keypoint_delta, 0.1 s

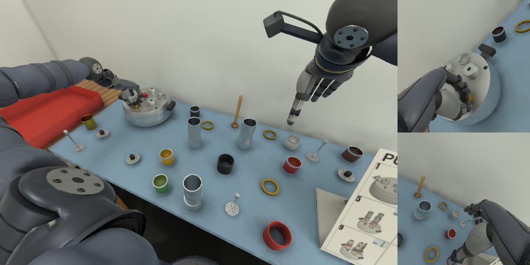R 234 227 314, 0 100 0, 57 0 82, 96, tips 15 -12 123, 21 106 124, 4 106 125, -13 107 122, -28 104 102. L -285 423 601, 0 100 1, -57 1 -82, 15, tips 14 -31 124, 24 -60 125, 7 -62 125, -10 -43 56, -22 -42 51. Base. Head 35 45. Camera 534, 0 71 71, 100 0 0

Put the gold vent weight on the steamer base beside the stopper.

R500500500 L500500500508500512491500488t500497499i500502499m500502499r500500500l501501501 B500500500
